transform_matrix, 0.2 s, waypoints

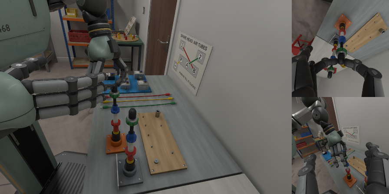R 368 -189 372, 30 95 -7, 94 -30 -12, 126, tips 0 -75 145, 23 74 147, 0 74 147, -23 74 147. L 419 -56 274, 28 -24 -93, 62 79 -2, 12, tips 0 17 129, 23 -78 145, 0 -13 131, -23 -78 145. Base. Camera 531 -424 503, -3 83 -56, 99 9 9
right matrix: 0.137 0.945 0.298 0.368 0.029 -0.304 0.952 -0.189 0.990 -0.122 -0.069 0.372; gripper: 0.126; thumb: 0.000 -0.075 0.145; index: 0.023 0.074 0.147; middle: 0.000 0.074 0.147; ring: -0.023 0.074 0.147
left matrix: -0.736 0.617 0.280 0.419 0.569 0.787 -0.240 -0.056 -0.368 -0.017 -0.930 0.274; gripper: 0.012; thumb: 0.000 0.017 0.129; index: 0.023 -0.078 0.145; middle: 0.000 -0.013 0.131; ring: -0.023 -0.078 0.145
base: 0.000 0.000 0.000

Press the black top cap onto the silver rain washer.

right matrix: 0.137 0.945 0.298 0.368 0.032 -0.304 0.952 -0.189 0.990 -0.121 -0.072 0.372
left matrix: -0.735 0.617 0.281 0.419 0.569 0.787 -0.239 -0.056 -0.369 -0.016 -0.929 0.274; gripper: 0.013; thumb: 0.000 0.018 0.129; index: 0.023 -0.077 0.145; middle: 0.000 -0.014 0.131
